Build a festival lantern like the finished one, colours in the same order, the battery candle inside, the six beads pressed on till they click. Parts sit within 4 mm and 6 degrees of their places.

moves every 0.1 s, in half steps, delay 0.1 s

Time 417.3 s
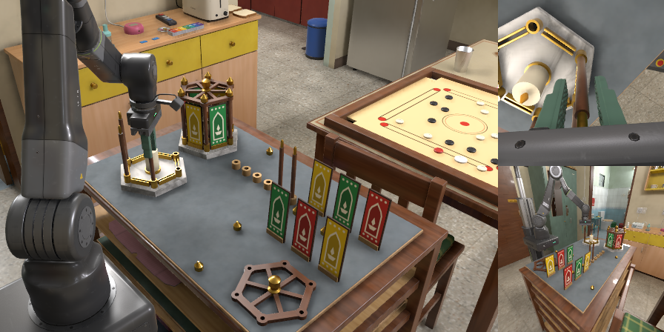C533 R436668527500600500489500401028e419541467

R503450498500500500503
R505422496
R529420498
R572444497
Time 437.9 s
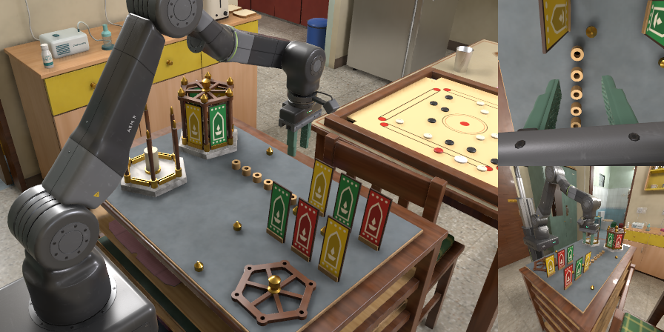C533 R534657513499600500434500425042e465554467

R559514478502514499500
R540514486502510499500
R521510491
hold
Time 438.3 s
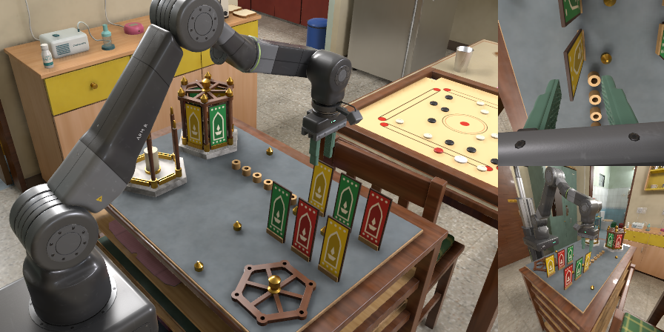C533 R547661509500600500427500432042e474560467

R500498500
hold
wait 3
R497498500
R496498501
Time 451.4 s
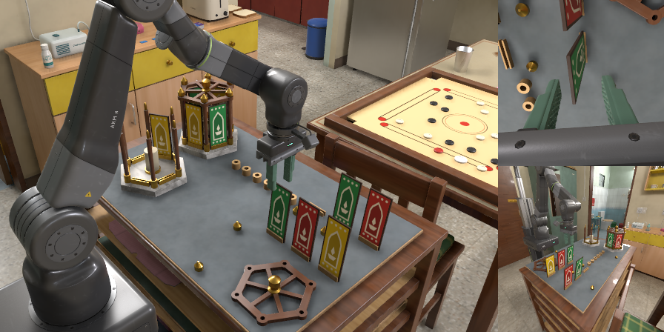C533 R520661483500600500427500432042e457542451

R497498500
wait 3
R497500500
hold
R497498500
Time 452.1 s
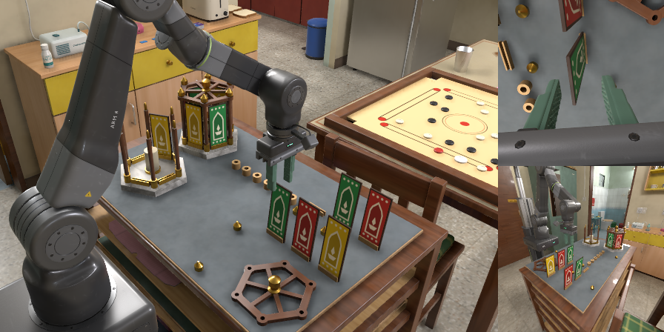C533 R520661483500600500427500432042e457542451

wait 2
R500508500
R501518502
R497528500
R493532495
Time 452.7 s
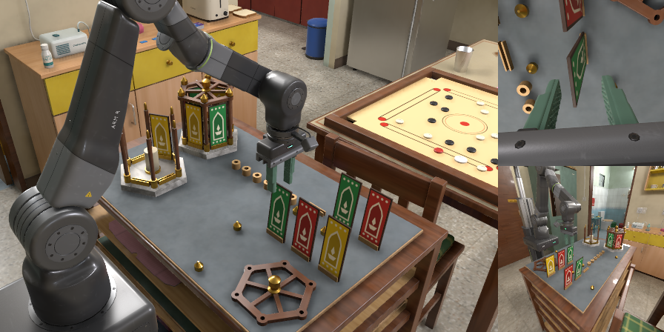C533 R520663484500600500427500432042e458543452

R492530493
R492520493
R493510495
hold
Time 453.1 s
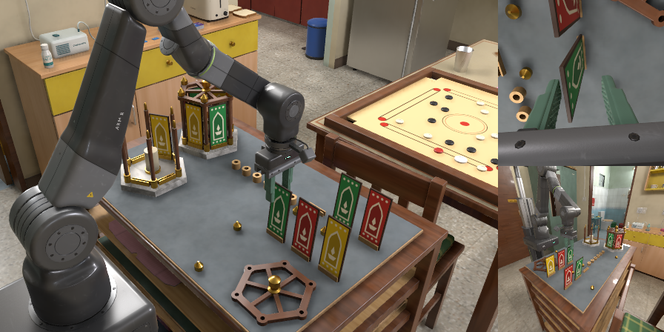C533 R519669483500600500427500432042e460545454

hold
R499498498500500500460
R499498498500500500460
R500498500500500500460
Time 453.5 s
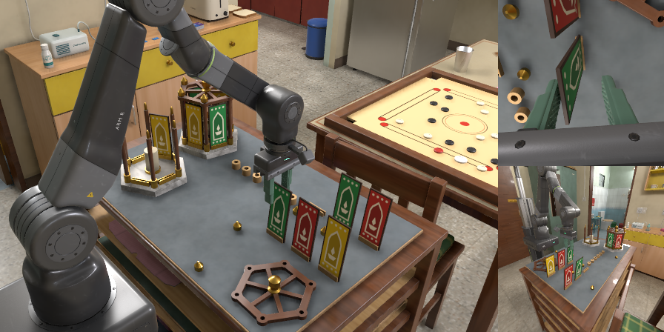C533 R519670482500600500427500432038e460545454

R500500500500500500473
R499500498
hold
R499498498
R497486500
R497468500500498500500
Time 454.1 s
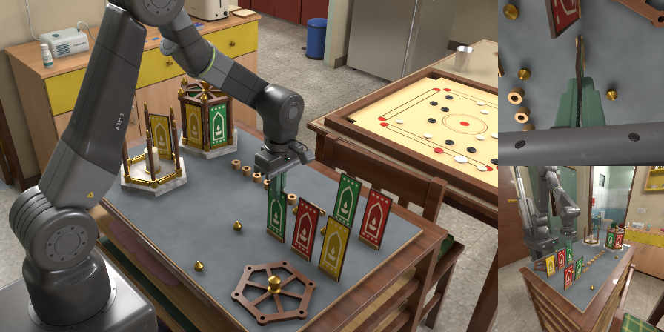C533 R519670483500600500427500432003e460545454

R497442500500492500500
R494420502502486499500
R486406508500478500500
R476400514500470500500
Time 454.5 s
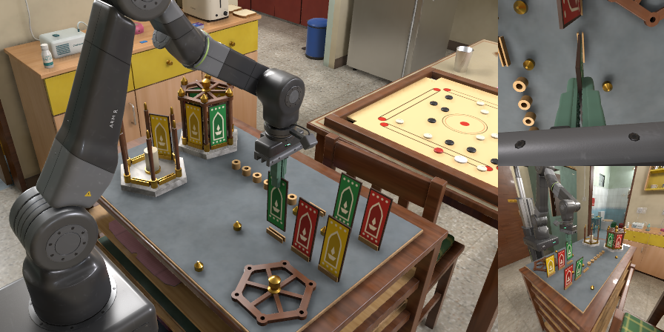C533 R518658483500600500431500428003e455541449

R463402527500468500500
R452408536500468500500
R444418545500468500500
R435428549500468500500
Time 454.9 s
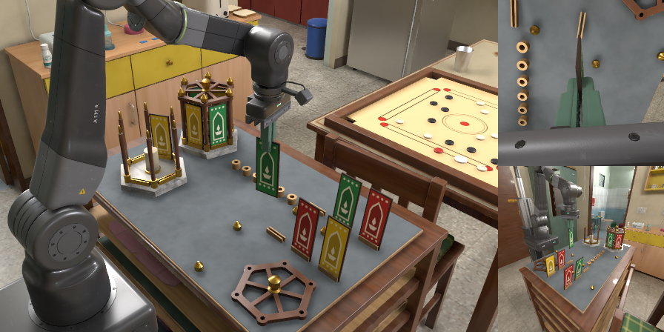C533 R511638488501600500449500414003e443535443

R428438554501468502500
R422448557500468503500
R420456561500470500500
R419462562500470500500
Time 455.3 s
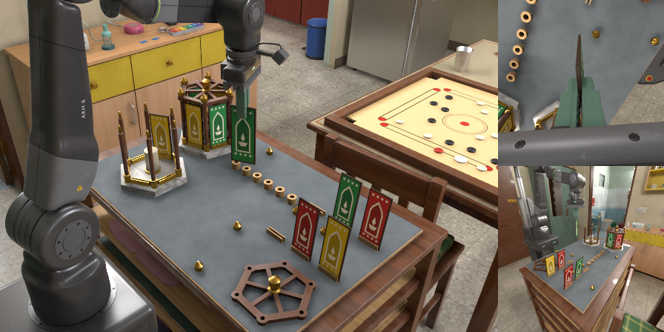C533 R496624500500600500471500404003e434533440

R417468563501468502500
R416474564501468502500
R416478564501468502500
R415482563500468500500
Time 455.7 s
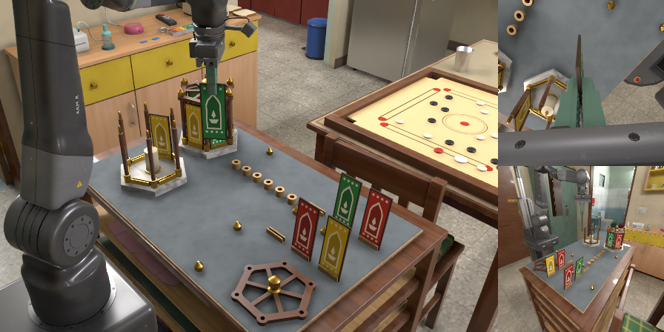C533 R478617514500600500494500400003e428532441

R414486566500468500500
R414486566501470502500
R414488566501470502500
R416492564501468502500
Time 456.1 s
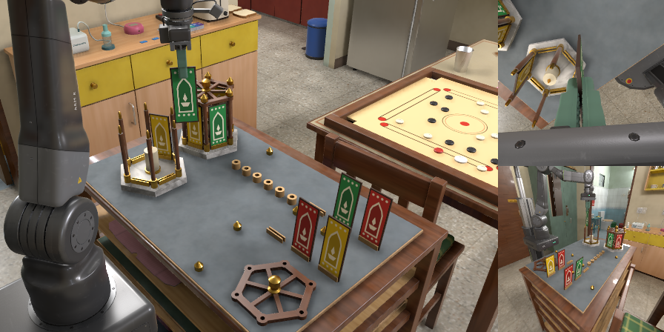C533 R460613529501600500518500402003e424533446

R414494566501468502500
R414498566500468500500
R415502563500468500500
R416510564501468502500
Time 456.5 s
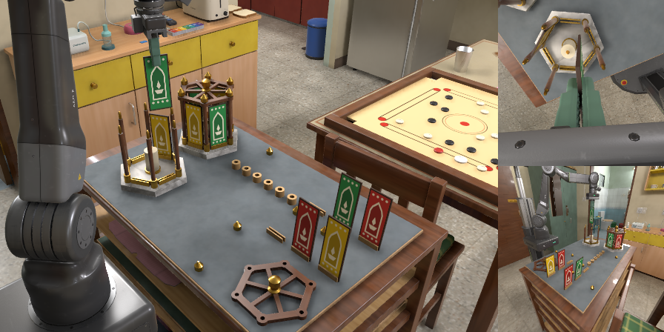C533 R441612543501600500541499409003e419536455

R419522562501468502500
R425538557501470502500
R447564539501474502500
R472590520500480500500
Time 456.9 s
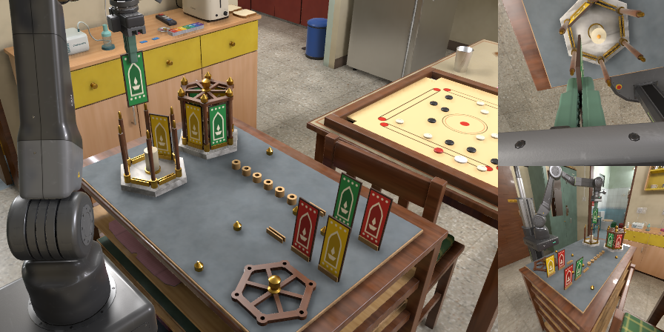C533 R423617557500600500561500421003e413541467

R491602505
R497604500
R500598497503500500500
R500590497
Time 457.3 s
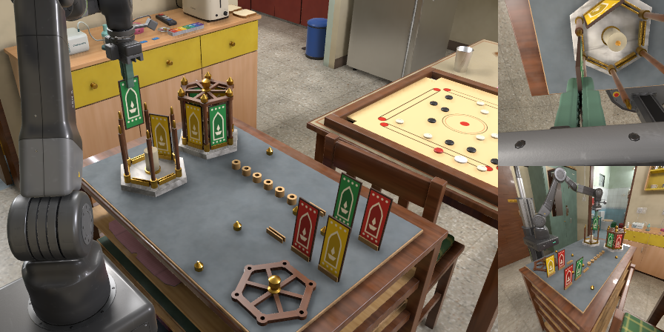C533 R419639560500600499568499427003e411546475

R500568497
R500548497
R502532496
R500522497
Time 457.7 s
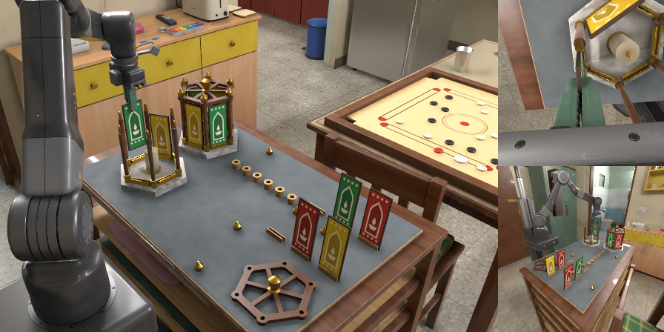C533 R419655560500600500568500427003e411550480

R500510497
hold
hold
hold
hold
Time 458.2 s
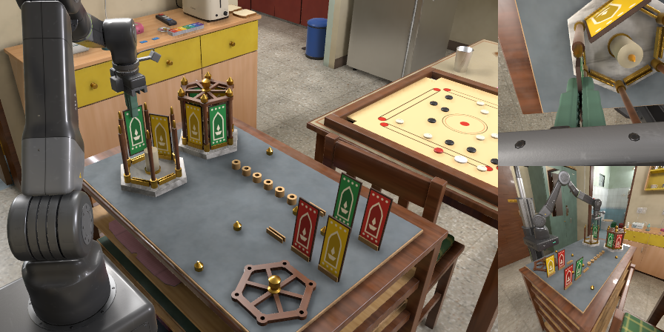C533 R419658560500600500568500427003e411551481

hold
R502498496
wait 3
R500500497
R499502496
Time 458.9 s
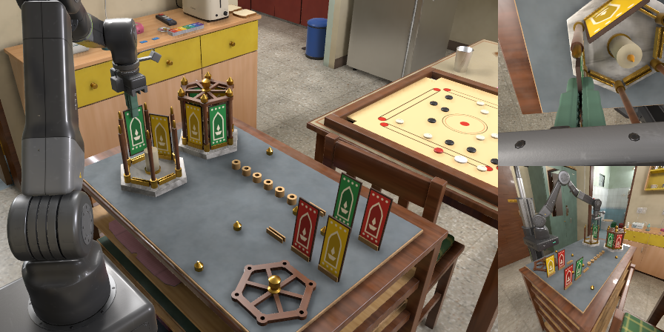C533 R420658560500600500568500427003e411550481

R499508496
R498514497
R500516497
R500514497
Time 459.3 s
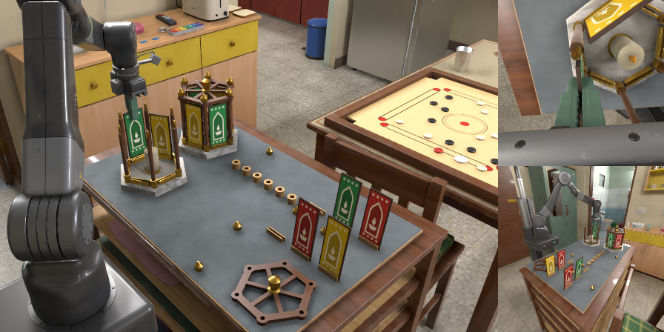C533 R419660560500600500568500427003e411551482

R502512496
R502512496501500502500
R502512496
R502512496
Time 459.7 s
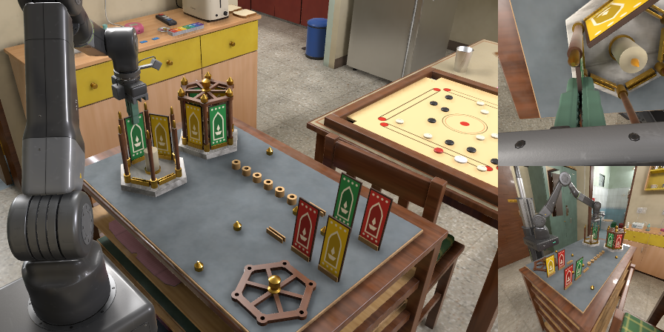C533 R420664559500600501568501427003e411552483

hold
hold
R500502497500500500529
hold
hold
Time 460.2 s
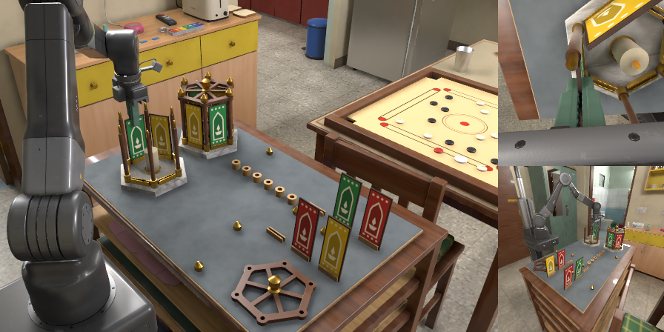C533 R420665559499600501568501427003e411552484

hold
R500498497
hold
R500494497
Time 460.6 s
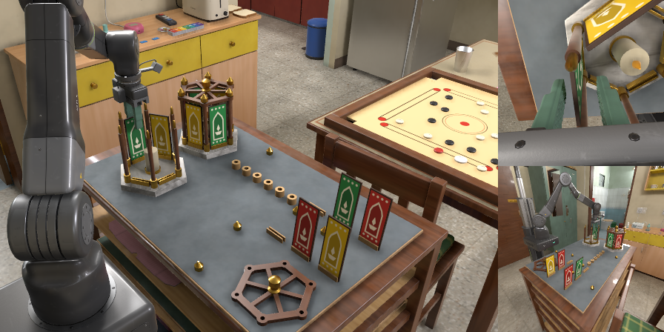C533 R420665559499600501568501427032e411552484

R500484497
R502466496500498500510
R507438492500494500500
R518422484500488500500
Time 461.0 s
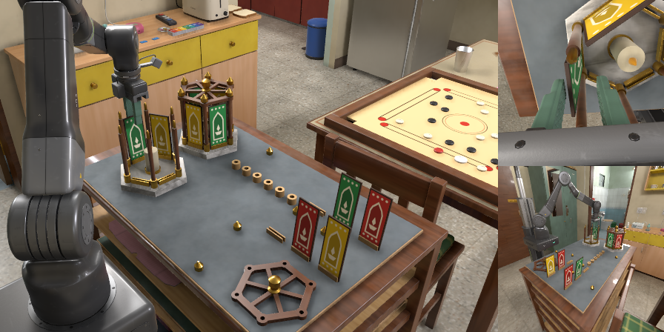C533 R420662559499600501569501427032e411551482

R544434462500480500500
R571456441500472500500
R585476430500468500500
R586488429500466500500
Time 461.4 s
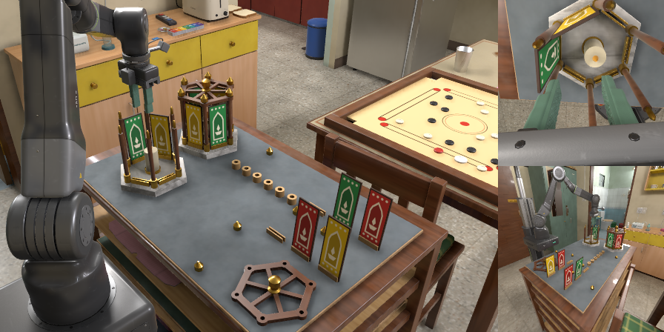C533 R431648550499600501580501440042e416544472

R586496429499466498500
R586500429499466498500
R586502429499466498500
R588502428500466500500
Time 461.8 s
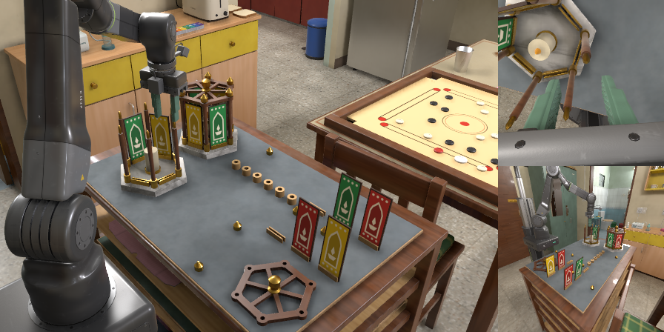C533 R450647535499600501593501463042e423539463

R587506426500466500500
R586506429500468497500
R585508430499468498500
R586508429499466498500
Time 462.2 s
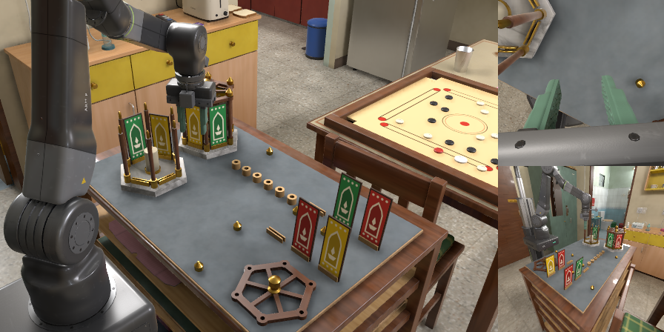C533 R469649520499600500599501487042e429537456

R586510429500466497500
R585510427500466497500
R584510428499466498500
R585512430499466498500
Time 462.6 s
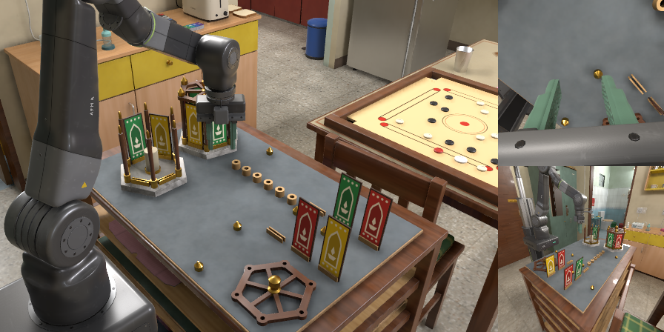C533 R487651505499600500599501512042e436536451

R586512432500466500500
R586512429500466500500
R586512429499466498500
R585512430499466498500
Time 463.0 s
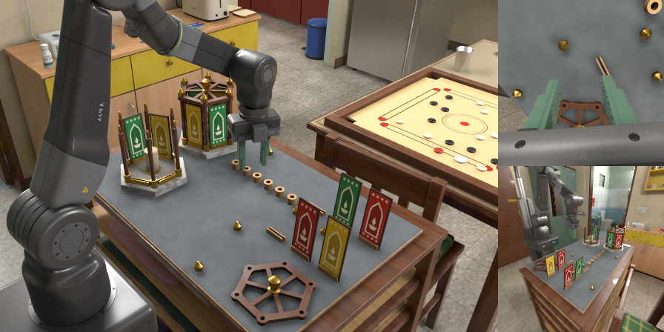C533 R506654490499600500593501537042e446538449

R583514431499468498500
R583516431500468497500
R577516436500470497500
R566516445499472498500
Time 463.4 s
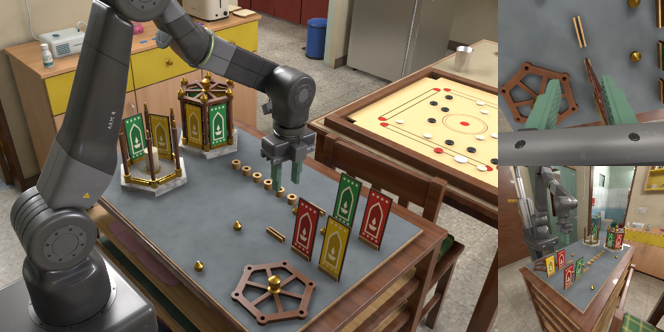C533 R525658475500600500581500558042e457541447

R546516461499480498500
R526514474500488500500
R511506488500494500500
R502500496
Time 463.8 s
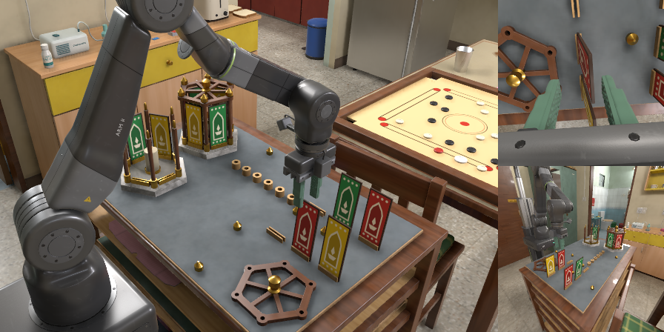C533 R534661467499600500573501568042e465544445

hold
hold
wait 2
R496500501
hold
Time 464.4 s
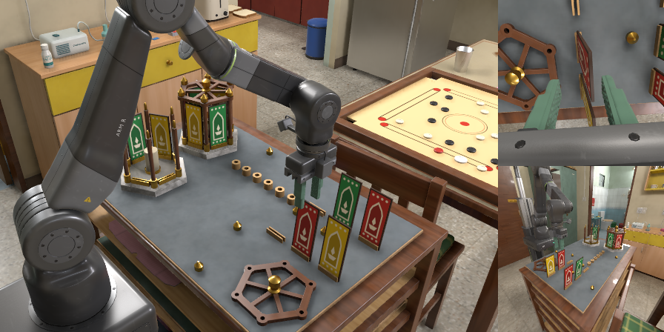C533 R534661467499600500573500569042e465544445

hold
R498498501
hold
hold
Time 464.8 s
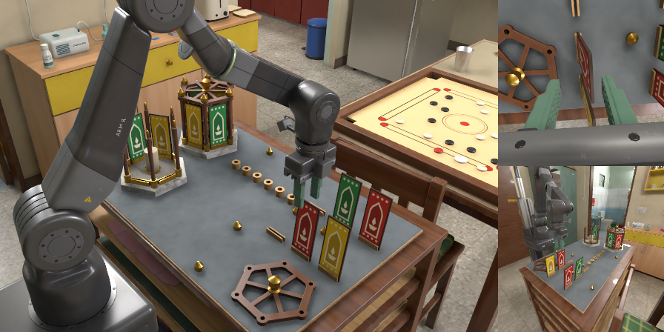C533 R534661468499600500573500569042e465544445

R500508500
R502516503
R500528500
R493534495
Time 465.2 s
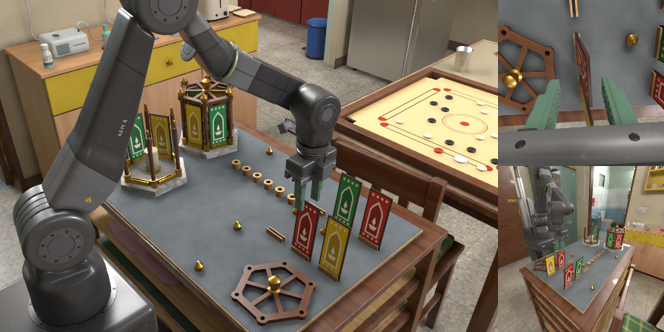C533 R535664468499600500573500569042e467545446

R489530493
R492520493
R493510495
hold
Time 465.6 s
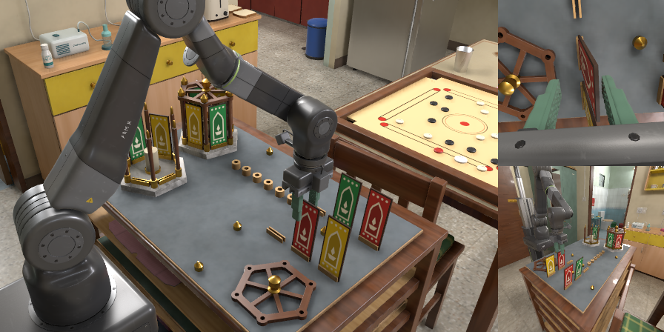C533 R533670467499600500573500569042e469547447

hold
R498498501502500499460
R498498501502500499460
R499498498499500498460
hold
